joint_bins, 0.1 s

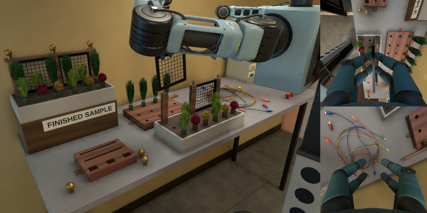R joints 97 61 -94 100 94 -92 -11, 483 -288 254, 0 0 -100, 64 77 0, 32, tips 19 -24 131, 19 24 131, -19 24 131, -19 -24 131. L joints 99 61 -76 114 -72 104 47, 407 217 358, -2 -10 -99, 99 -17 0, 1, tips 19 8 131, 19 -9 132, -19 -9 131, -19 9 131. Torso joints 758. Base. Camera -190 871 552, 63 -66 -41, -73 -69 0

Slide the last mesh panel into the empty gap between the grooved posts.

128 128 128 128 128 128 128 73 128 128 128 128 128 128 128 128 128 128 128 128 128 120 128 124 127 127 133 1 128 128 128 128 128 128 128 128 128 128 128 128 128 128 128 128
